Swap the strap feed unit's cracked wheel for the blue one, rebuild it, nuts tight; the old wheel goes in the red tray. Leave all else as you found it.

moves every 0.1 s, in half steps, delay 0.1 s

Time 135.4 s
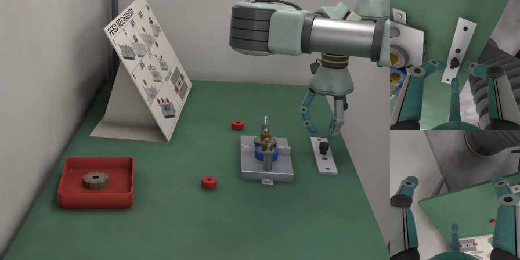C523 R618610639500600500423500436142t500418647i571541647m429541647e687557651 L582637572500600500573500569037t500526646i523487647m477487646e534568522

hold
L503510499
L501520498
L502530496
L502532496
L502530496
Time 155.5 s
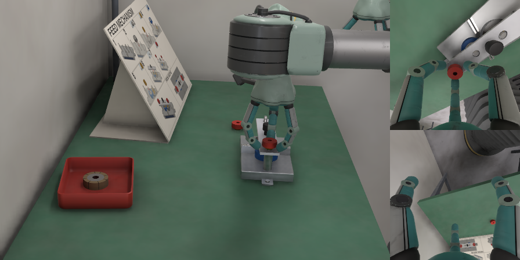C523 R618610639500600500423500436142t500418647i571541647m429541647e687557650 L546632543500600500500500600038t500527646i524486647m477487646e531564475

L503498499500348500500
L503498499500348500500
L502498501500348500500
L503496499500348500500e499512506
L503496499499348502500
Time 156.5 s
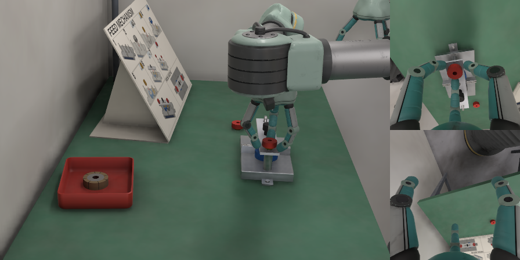C523 R618610639500600500423500436142t500418647i571541647m429541647e687557651 L546632543500600500413500451038t500527646i524486647m477487646e531572474

L503498499500348500500t500496500i496503500m504502500
L503496499500348500500e500516504
L503496499500374500500t500496500i495503500
L502496501500418500500t500496500i495503500m504502500
L503498499500460500500t500496500m504502500
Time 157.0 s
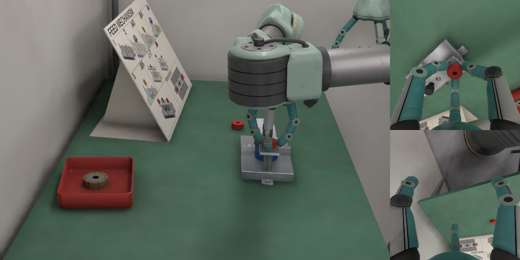C523 R618610639500600500423500436142t500418647i571541647m429541647e687557650 L546632543500600500492500400029t500523646i520489647m480489646e532575474

Lt500498500i498500499m502501500
Lt500495498i491504496m506504497
Lt500490495i484508492m513508493
L502498501500508500500
L502496501500546500500
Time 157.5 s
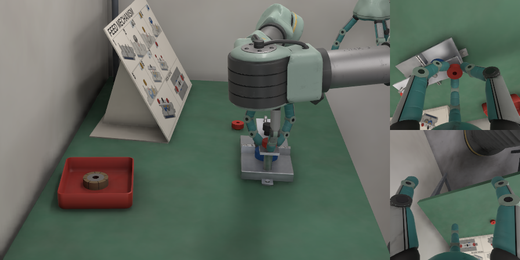C523 R618610639500600500423500436142t500418647i571541647m429541647e687557650 L546633543500600500503500400025t500520646i518490647m483490646e532575474

L502496501500592500500i486507493
L503496499500628500500
L503496499500644500500m512506494
L503496499500650500500i486508493m513507494
L503496499502652501500t500489495i484509491m515508492
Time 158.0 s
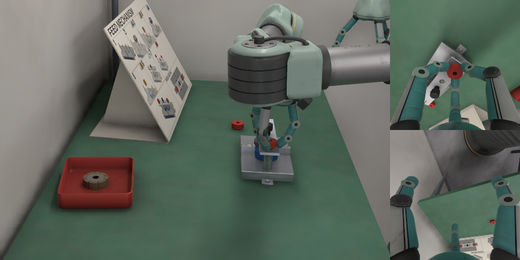C523 R618610639500600500423500436142t500418647i571541647m429541647e687557650 L547633543501600500440500420024t500520646i518490646m482490646e531573474

L503496499502652501500t500488494i482510490m517509491
L503496499502652501500t500487494i481511489m518509490e498476508
L503496499500652500500
L502496501500654500500i482511490
L503496499500654500500
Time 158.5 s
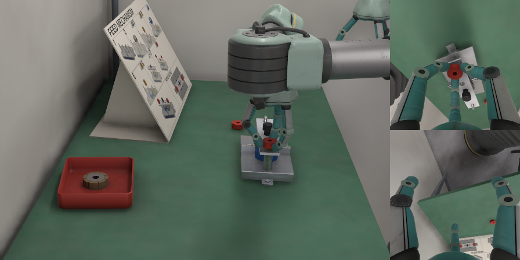C523 R618610639500600500423500436142t500418647i571541647m429541647e687557650 L546633543500600500401500512024t500520645i517490646m482490646e531569474

L503496499500654500500
L503496499502652501500
L503494499502652501500
L503494499500652500500e499476506
L503496499500652500500
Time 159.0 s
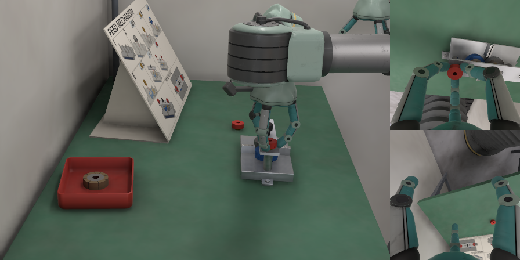C523 R618610639500600500423500436142t500418647i571541647m429541647e687557651 L546633543500600500460500592024t500520646i517491646m483490646e531566475

L503494499500652500500
L503494499500652500500
L503494499500654500500
L503496499500654500500
L503494499500654500500
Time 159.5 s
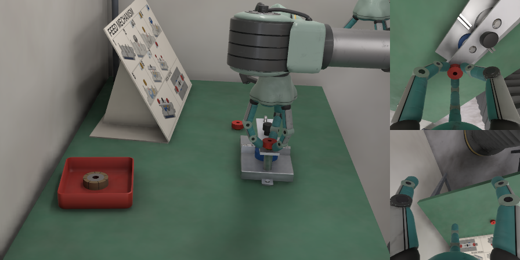C523 R618610639500600500423500436142t500418647i571541647m429541647e687557650 L546633543500600500559500580024t500520646i518491646m483490646e531562475

L503494499500652500500e499480506
L503494499500652500500
L503494499500652500500
L503496499500652500500
L503494499500652500500t500490496i486507493m513507493e501476512
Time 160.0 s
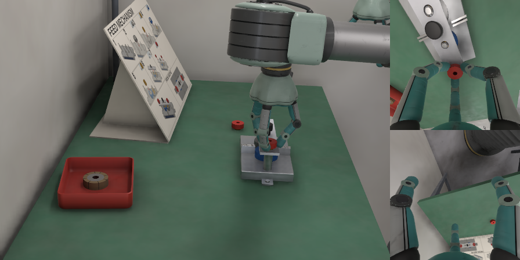C523 R618610639500600500423500436142t500418647i571541647m429541647e687557651 L546633543500600500599500489024t500520646i518491646m483490646e532559476

L503494499500654500500t500497499i495503498m505503498
L503494499500646500500t500501500i501500500m499500500
L503496499500606500500t500502500i502499500m498499500
L503496499500562500500t500503500i502499500m498498500
Lt500503500i503499500m498498500
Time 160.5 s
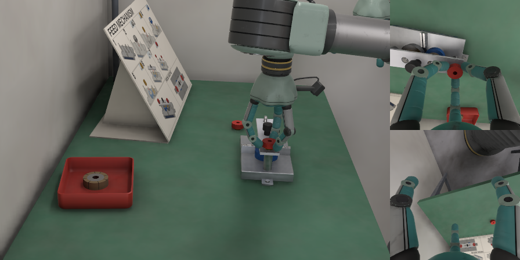C523 R618610639500600500423500436142t500418647i571541647m429541647e687557651 L547633543500600500551500414029t500523646i520490647m480490646e532555476

Lt500502500
Lt500501500i503498500m498499500
Lt500501500m498499500
L503496499500474500500t500502500i501498500m498499500
L503496499500430500500
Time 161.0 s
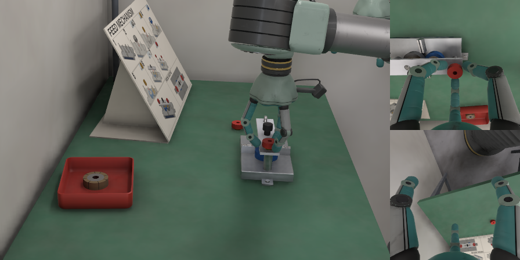C523 R618610639500600500423500436142t500418647i571541647m429541647e687557651 L546633543500600500545500411036t500525646i523488647m478488646e532555476

L503498499500388500500
L503498499500362500500
L503498499500352500500
L503496499500348500500e498514504
L503496499500348500500
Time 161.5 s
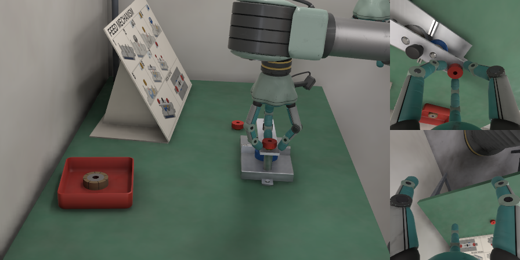C523 R618610639500600500423500436142t500418647i571541647m429541647e687557651 L546632543500600500595500468038t500527646i523487647m477487646e532558476

L503498499500348500500
L503498499500348500500
L503498499500348500500
L503496499499348502500
L503496499499348502500
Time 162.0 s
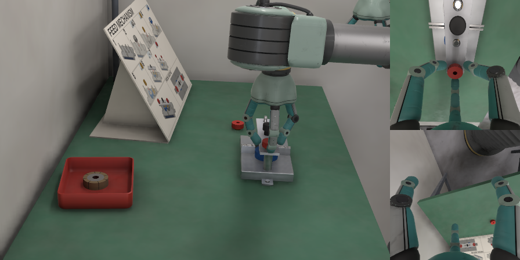C523 R618610639500600500423500436142t500418647i571541647m429541647e687557651 L546633543500600500575500566038t500527646i523487647m477487646e531562475

L503498499500348500500e499512506
L503498499500348500500
L503498499500348500500
L503496499500348500500
L503496499499348502500
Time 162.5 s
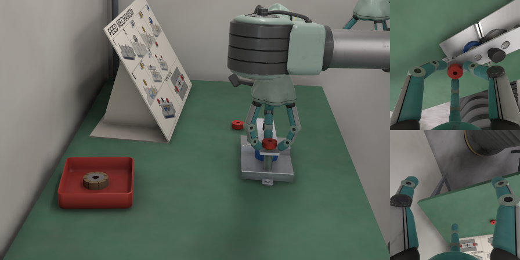C523 R618610639500600500423500436142t500418647i571541647m429541647e687557651 L546633543500600500481500598038t500527646i523487647m477487646e531565475

L503496499499348502500
L503498499499348502500
L503498499500348500500
L503498499500348500500e499516502
L503498499500348500500
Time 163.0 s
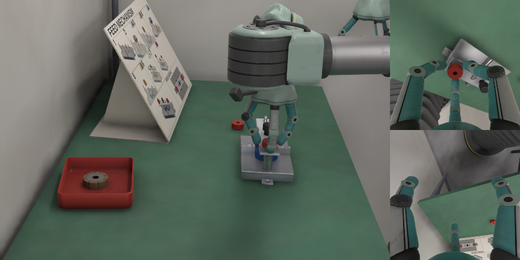C523 R618610639500600500423500436142t500418647i571541647m429541647e687557651 L546632543500600500406500533038t500527646i523487647m477487646e531569474

L504496502500348500500
L504496500500348500500
L502496501500348500500
L503498499500348500500
L503498499500346500500t500496500i495503499m504502500
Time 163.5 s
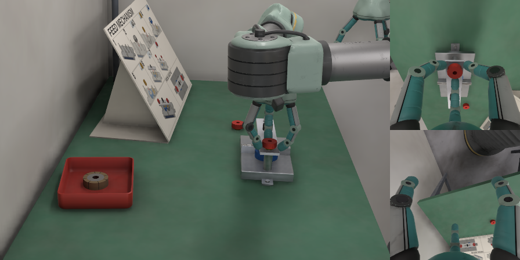C523 R618610639500600500423500436142t500418647i571541647m429541647e687557651 L546632543500600500424500435038t500527646i523487647m477487646e531573474

L503498499500346500500e500514504
L503498499500372500500t500496500i495503500
L503496499500418500500t500496500i496502500m504502500
L503496499500460500500t500496500i500499500m504502500
Lt500498500i499500499m502501500
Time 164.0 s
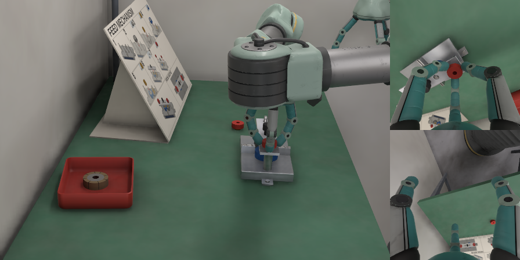C523 R618610639500600500423500436142t500418647i571541647m429541647e687557650 L546632543500600500499500400028t500522646i519490647m481489647e532575474

Lt500496498i491504496m507504497
Lt500491496i485508493m512508493
L502498501499508502500t500491496i484508493m512508493
L503498499499546502500i486507493
L503496499500592500500
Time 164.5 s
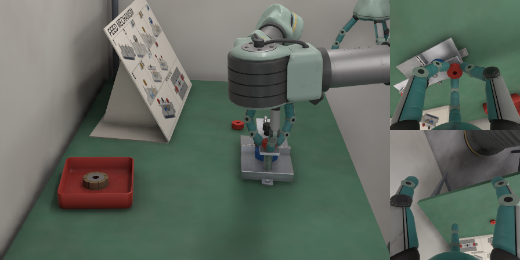C523 R618610639500600500423500436142t500418647i571541647m429541647e687557650 L546633543500600500500500400024t500520646i518490646m483490646e532575474

L503496499500628500500
L503496499500644500500i488508494m513505494
L503496499500650500500t500491496i487509494m514506494
L503496499500652500500t500489495i486511492m516507492
L502496501500652500500t500488494i484512491m518508491
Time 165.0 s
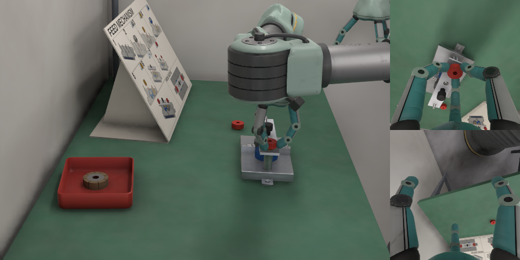C523 R618610639500600500423500436142t500418647i571541647m429541647e687557650 L547633543500600500424500435024t500520646i517490646m482491646e531572474

L502496501500652500500t500487494i483512490m519508490
L503496499500652500500e497476507
L503496499500654500500
L503496499500654500500
L503496499500652500500
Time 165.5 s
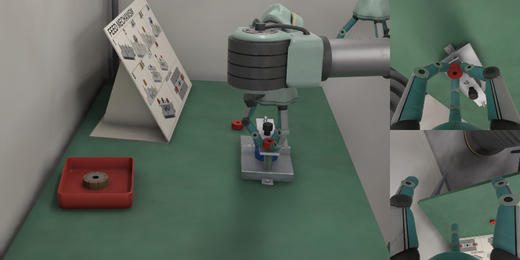C523 R618610639500600500423500436142t500418647i571541647m429541647e687557650 L546633543500600500406500533024t500520646i517490646m482490646e531568475

L503496499500652500500
L503496499500652500500
L503496499501654498500
L503496499501654498500i484512491
L503496499500652500500e499480506
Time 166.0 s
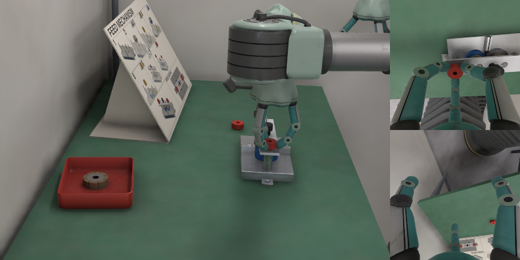C523 R618610639500600500423500436142t500418647i571541647m429541647e687557651 L546633543500600500482500598024t500520646i517490646m482490646e531565475

L503496499502652501500
L503496499502652501500
L503496499500652500500
L503496499500652500500
L503494499500654500500e500478509
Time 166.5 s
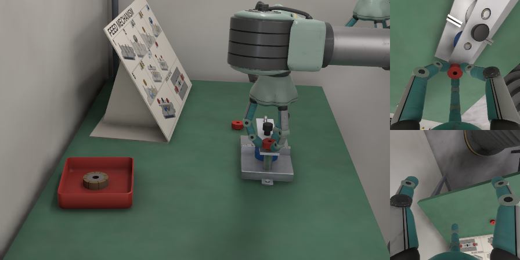C523 R618610639500600500423500436142t500418647i571541647m429541647e687557651 L546633543500600500575500566024t500520646i517491646m482490646e531561475

L503494499500654500500
L503494499500654500500
L503496499500652500500
L503496499500652500500t500490495i487509493m514505493
L503494499500652500500t500497499i495503498m505502498e501476512
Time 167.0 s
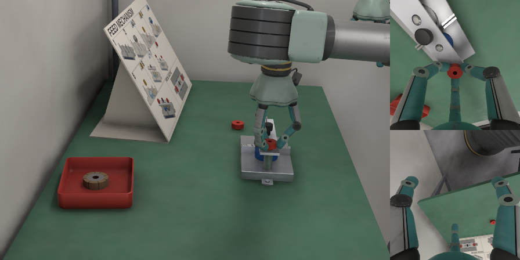C523 R618610639500600500423500436142t500418647i571541647m429541647e687557651 L546633543500600500595500467024t500520646i517491646m483490646e532558476

L503494499500646500500t500501500i501500500m499500500
L503496499500606500500t500502500i502499500m498499500
L503496499500562500500t500503500i503499500m498498500
Lt500504500i503499500m497498500
Lt500502500
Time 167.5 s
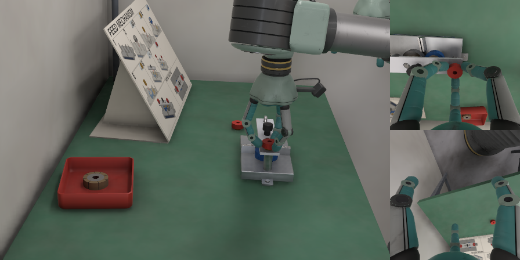C523 R618610639500600500423500436142t500418647i571541647m429541647e687557651 L547633543500600500545500411030t500523646i520489646m480489646e532555476

Lt500502500i502498500m498499500
Li502498500m499499500
L503496499500474500500t500502500m499499500
L503498499500430500500
L503498499500388500500
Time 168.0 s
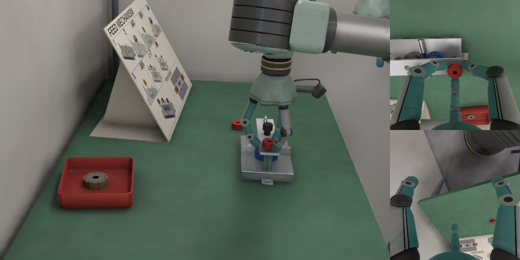C523 R618610639500600500423500436142t500418647i571541647m429541647e687557651 L546632543500600500549500413037t500526646i523487647m477487646e532555476

L501498498499362502500
L501498498499352502500
L503498499500348500500
L503498499500348500500e498516504
L503498499500348500500
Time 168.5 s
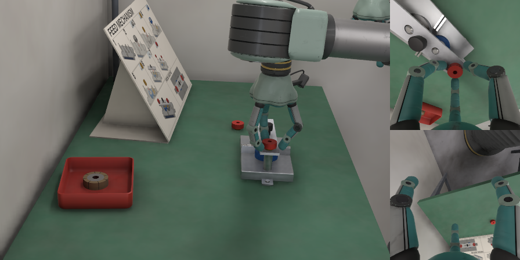C523 R618610639500600500423500436142t500418647i571541647m429541647e687557651 L546633543500600500599500488037t500527646i523487647m477487646e532559475

L503496499500348500500
L503496499500348500500
L503496499500348500500
L503498499500348500500
L503498499500348500500e499514506
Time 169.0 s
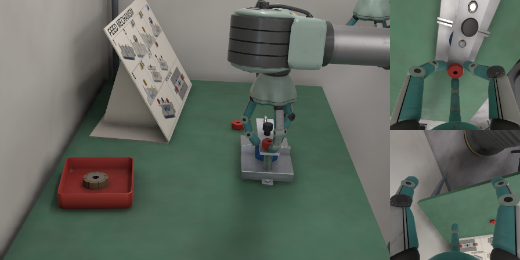C523 R618610639500600500423500436142t500418647i571541647m429541647e687557651 L546632543500600500561500579037t500527646i523487647m477487646e531563475

L503498499499348502500
L503498499499346502500
L504498500499346502500
L504498500500348500500
L503496499500348500500
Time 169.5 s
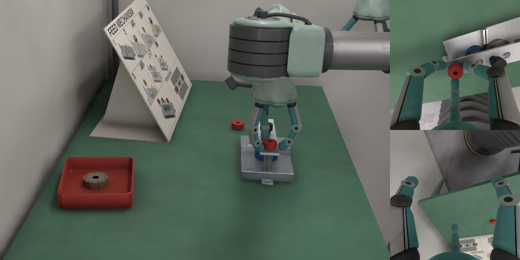C523 R618610639500600500423500436142t500418647i571541647m429541647e687557651 L546633543500600500462500592037t500527646i523487647m477487646e531566475

L503496499500348500500
L503498499500348500500e498512504
L502498501500348500500
L502498501500348500500
L503498499500348500500
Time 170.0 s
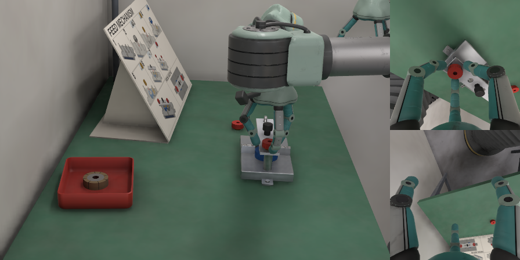C523 R618610639500600500423500436142t500418647i571541647m429541647e687557651 L546633543500600500401500514037t500527646i523487647m477487646e531569474

L503498499500348500500
L503498499500348500500
L503498499500346500500
L504498500498346499500t500493500i496502500m504502500
L504498500500348500500t500491500
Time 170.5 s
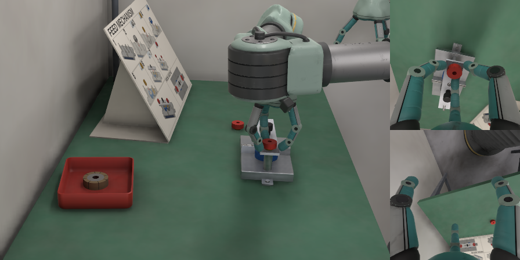C523 R618610639500600500423500436142t500418647i571541647m429541647e687557651 L546633543500600500439501421037t500527646i523487647m477487646e532574474

L503496499500372500500t500496500i496503500
L503496499500418500500t500499500i496503500m504502500
L502496501500460500500t500501500i498501500
Lt500499500m501500500
Lt500493498i491504496m507504497
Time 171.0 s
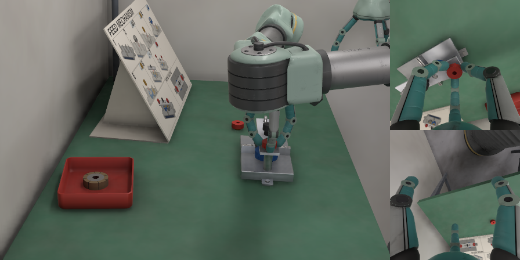C523 R618610639500600500423500436142t500418647i571541647m429541647e687557651 L546633543500600500501500400027t500522647i520490647m482489647e532576474

L503498499t500487495i484508492m514508493
Lt500485493i480511489m518511490
L503496499500508500500m517510490e498492504
L503496499500546500500e498486508
L503496499500590500500i482511490
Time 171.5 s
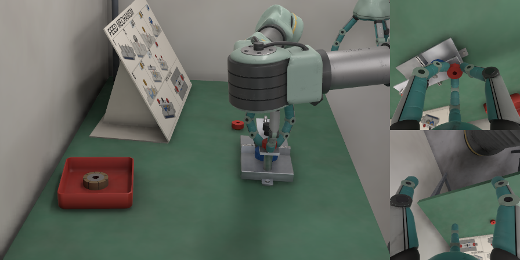C523 R618610639500600500423500436142t500418647i571541647m429541647e687557651 L546633543500600500496500400023t500519646i518490646m483490646e532575474

L503496499500628500500
L503496499500644500500
L503496499500650500500
L503496499500652500500
L503496499502652501500
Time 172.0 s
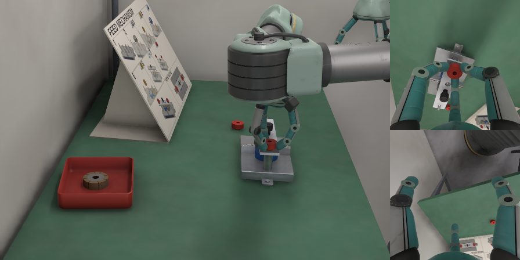C523 R618610639500600500423500436142t500418647i571541647m429541647e687557651 L546633543501600500417500444023t500519646i518490646m483490646e531572474

L503496499502652501500e497476505
L503496499502652501500
L503496499500654500500
L503496499500654500500
L503496499500654500500
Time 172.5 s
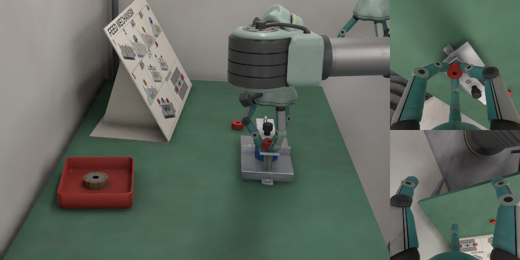C523 R618610639500600500423500436142t500418647i571541647m429541647e687557650 L546633543500600500410500543023t500519646i517490646m483490646e531568474

L503496499500652500500
L503496499500652500500
L503496499500652500500i483511490m518508490
L501496498502652501500e500480504
L501496498502654501500
